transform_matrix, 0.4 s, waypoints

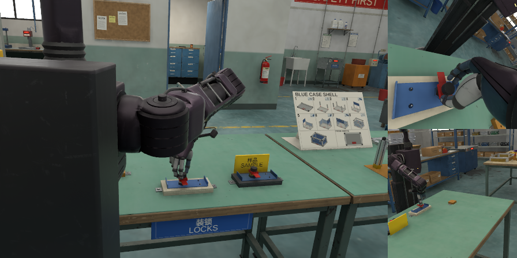R 469 -189 60, 1 0 -100, -90 44 0, 31, tips 13 18 104, 20 61 105, 5 61 105, -9 34 55, -18 33 50. Base. Camera -447 -227 504, 95 1 -30, 3 -100 5
matrix: -0.443 -0.896 0.006 0.469 -0.896 0.443 0.002 -0.189 -0.004 -0.005 -1.000 0.060; gripper: 0.031; thumb: 0.013 0.018 0.104; index: 0.020 0.061 0.105; middle: 0.005 0.061 0.105; ring: -0.009 0.034 0.055; little: -0.018 0.033 0.050
base: 0.000 0.000 0.000

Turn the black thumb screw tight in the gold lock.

matrix: -0.494 -0.870 -0.001 0.468 -0.870 0.494 -0.006 -0.188 0.006 -0.002 -1.000 0.060; gripper: 0.018; thumb: 0.013 0.024 0.103; index: 0.020 0.054 0.105; middle: 0.005 0.055 0.104; little: -0.017 0.033 0.049
